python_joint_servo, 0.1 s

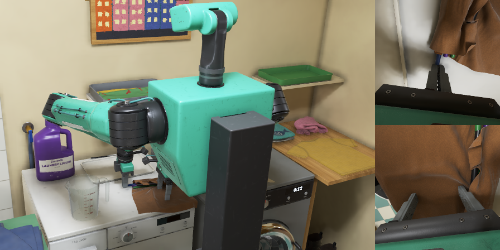R joints 50 30 -87 104 53 -77 -8, 459 -65 14, 1 9 -100, 99 -12 0, 85. L joints 81 16 -122 84 80 -54 -22, 578 62 17, 6 -1 -100, -99 13 -6, 3. Torso joints 801. Base. Camera -1005 691 991, 80 -47 -38, -49 -87 5
right.servo_j([0.879, 0.523, -1.512, 1.811, 0.930, -1.345, -0.141])
right.gripper.move(0.085)
left.servo_j([1.417, 0.282, -2.132, 1.472, 1.389, -0.936, -0.392])
left.gripper.move(0.003)
torso.move(0.801)
base.move(0.000, 0.000, 0.000)

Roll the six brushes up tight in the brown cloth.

right.servo_j([0.884, 0.527, -1.508, 1.822, 0.937, -1.354, -0.139])
right.gripper.move(0.082)
left.servo_j([1.426, 0.298, -2.131, 1.486, 1.390, -0.939, -0.398])
left.gripper.move(0.008)
